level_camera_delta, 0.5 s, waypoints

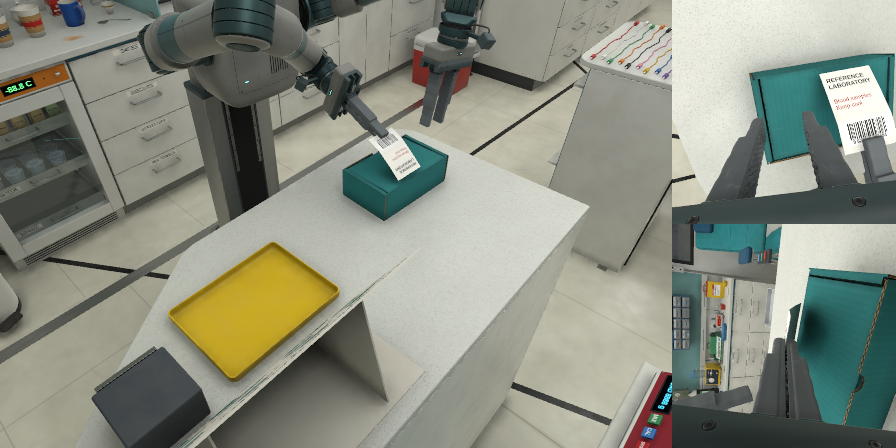R 90 571 936, 62 40 -67, -27 92 29, 0. L 209 554 970, -15 98 -14, -71 -21 -67, 40. Base. Camera 718, -1 67 74, 100 2 0

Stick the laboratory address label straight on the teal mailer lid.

R490542512500500500501 L440520440515500484500 B500500500
